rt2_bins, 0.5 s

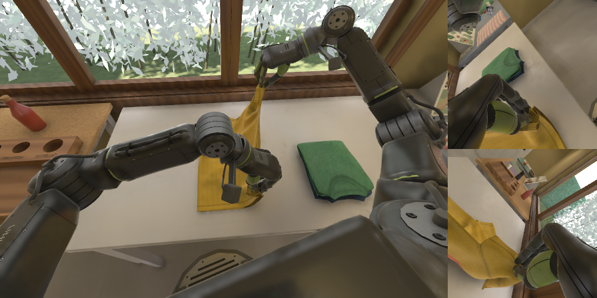R 530 -314 226, 29 18 -94, 22 94 25, 0, tips 15 33 124, 17 47 124, 4 45 124, -13 47 122, -27 49 109. L 254 -185 116, -1 -1 -100, 27 96 -1, 0, tips 15 -37 125, 21 -52 126, 5 -52 126, -12 -48 122, -28 -49 109. Base. Head -20 52. Camera 93 -28 545, 58 -21 -79, -34 -94 0

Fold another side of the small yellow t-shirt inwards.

0 121 99 105 129 132 129 255 128 128 128 128 128 128 128 128 128 128 128 128 128 128 128 123 108 109 128 128 128 255 128 128 128 128 128 128 128 128 128 128 128 128 128 128 128 128 128 128 128 128
